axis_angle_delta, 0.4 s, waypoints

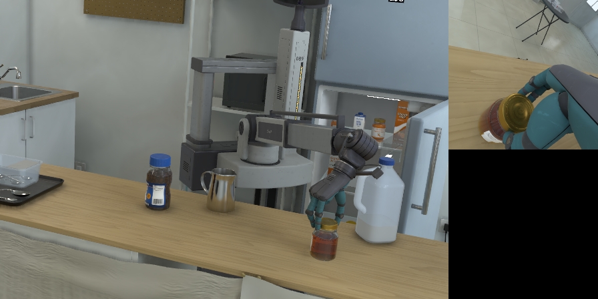R 850 -243 97, 1 3 -100, 8 -100 -3, 55, tips 16 11 123, 24 82 123, 6 80 122, -8 29 65, -17 31 57. Camera 2077 -1174 670, -87 43 -25, 43 90 8

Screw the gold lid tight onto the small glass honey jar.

position: 0.1 -0.1 1.6; rotation: -0.03 0.11 0.99 9.0; gripper: 7.5; thumb: -0.1 -1.1 -0.1; index: 0.0 1.1 -0.1; middle: 0.0 1.3 0.1; ring: -0.1 0.1 0.6; little: 0.0 0.0 0.7
